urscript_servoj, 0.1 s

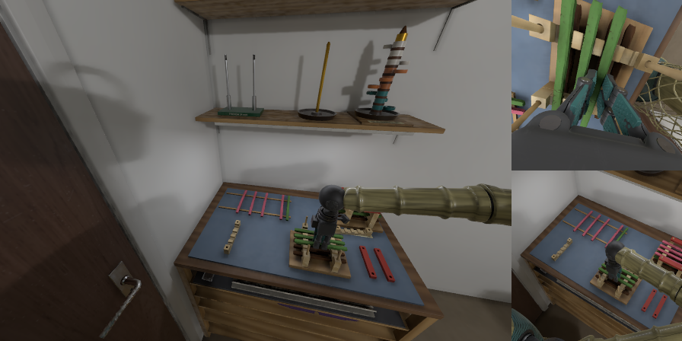R joints 119 67 51 130 -89 -74 -13, 552 -315 96, 0 -1 -100, -95 31 0, 13. Torso joints 671. Base. Camera 140 -10 694, 86 -9 -51, -11 -99 0
servoj([2.0758, 1.1652, 0.8918, 2.2617, -1.5545, -1.2983, -0.2315])
rq_move(225)
set_torso([0.671])
set_base([0.000, 0.000, 0.0000])

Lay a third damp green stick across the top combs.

servoj([2.0724, 1.1654, 0.8883, 2.2622, -1.5616, -1.2924, -0.2299])
rq_move(229)
set_base([0.000, 0.000, 0.0003])
